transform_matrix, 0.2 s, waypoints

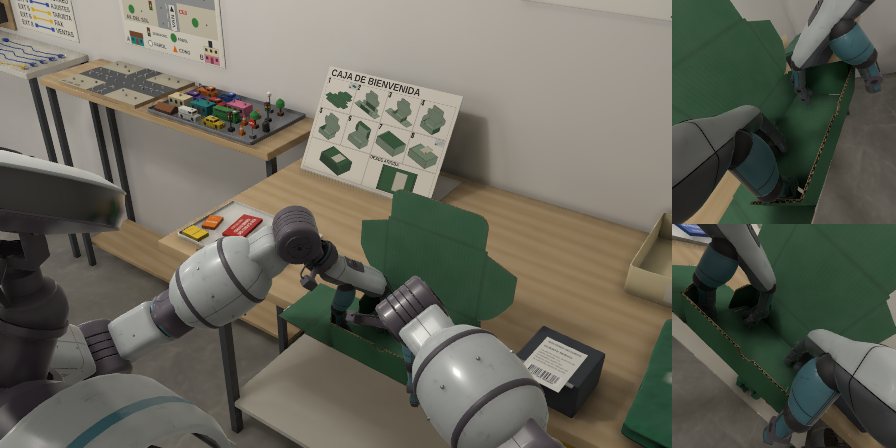R 721 -162 30, 1 -8 -100, 98 18 0, 106, tips 21 -5 153, 30 121 154, 2 121 155. L 764 7 23, 2 -2 -100, -76 65 -3, 47, tips 22 -25 154, 30 -91 154, 5 -93 154. Base. Camera -97 -578 898, 68 51 -52, 60 -80 -1
right matrix: -0.177 0.984 0.015 0.721 0.981 0.178 -0.082 -0.162 -0.084 0.000 -0.997 0.030; gripper: 0.106; thumb: 0.021 -0.005 0.153; index: 0.030 0.121 0.154; middle: 0.002 0.121 0.155
left matrix: -0.649 -0.761 0.018 0.764 -0.761 0.648 -0.018 0.007 0.002 -0.025 -1.000 0.023; gripper: 0.047; thumb: 0.022 -0.025 0.154; index: 0.030 -0.091 0.154; middle: 0.005 -0.093 0.154
base: 0.000 0.000 0.000

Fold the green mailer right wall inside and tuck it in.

right matrix: -0.138 0.990 0.021 0.725 0.986 0.139 -0.096 -0.159 -0.098 0.007 -0.995 0.028; gripper: 0.105; middle: -0.005 0.121 0.154
left matrix: -0.647 -0.763 0.003 0.763 -0.763 0.647 -0.005 0.012 0.002 -0.006 -1.000 0.005; gripper: 0.053; thumb: 0.017 -0.016 0.154; index: 0.029 -0.090 0.154; middle: 0.005 -0.091 0.155
